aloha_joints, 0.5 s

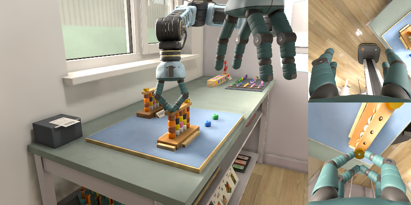R joints 103 35 -110 97 -79 71 76, 489 -111 143, 2 8 -100, -96 29 0, 17, tips 18 -17 130, 19 17 131, -19 6 127, -19 -5 127. L joints 114 48 -97 105 -72 97 -33, 446 185 289, 0 0 -100, 0 -100 0, 112, tips 19 66 131, 19 -66 131, -19 -66 131, -19 66 131. Torso joints 637. Base. Camera 684 526 337, -21 -94 -26, -97 23 -4
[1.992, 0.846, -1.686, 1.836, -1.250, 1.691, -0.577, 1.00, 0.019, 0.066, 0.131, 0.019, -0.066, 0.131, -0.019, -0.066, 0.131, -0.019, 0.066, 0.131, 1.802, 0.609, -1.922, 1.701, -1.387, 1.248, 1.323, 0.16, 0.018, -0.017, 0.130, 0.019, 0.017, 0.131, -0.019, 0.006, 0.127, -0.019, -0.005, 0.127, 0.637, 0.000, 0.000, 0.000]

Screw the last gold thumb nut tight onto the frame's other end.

[1.991, 0.846, -1.687, 1.836, -1.251, 1.691, -0.577, 1.00, 0.019, 0.066, 0.131, 0.019, -0.066, 0.131, -0.019, -0.066, 0.131, -0.019, 0.066, 0.131, 1.806, 0.605, -1.927, 1.699, -1.393, 1.244, 1.447, 0.02, 0.019, -0.003, 0.125, 0.019, -0.005, 0.121, -0.019, -0.003, 0.123, -0.019, 0.004, 0.122, 0.637, 0.000, 0.000, 0.000]
